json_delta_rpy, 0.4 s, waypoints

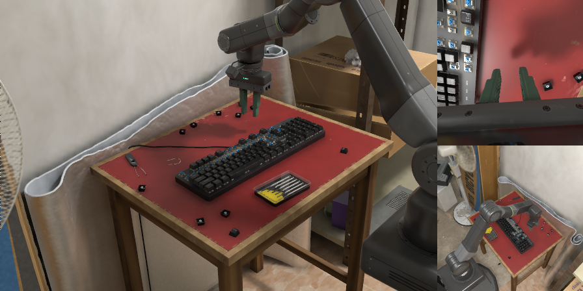R 660 -71 61, 0 3 -100, 97 23 1, 27. Base. Camera -246 918 710, 63 -60 -49, -71 -71 -5

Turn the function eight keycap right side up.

{"arm": {"position": {"x": 63.6, "y": -26.1, "z": -13.4}, "rotation": {"roll": -26.1, "pitch": -5.7, "yaw": 16.1}}, "base": {"forward": -0.1, "left": 0.2, "turn_left": 0.0}}
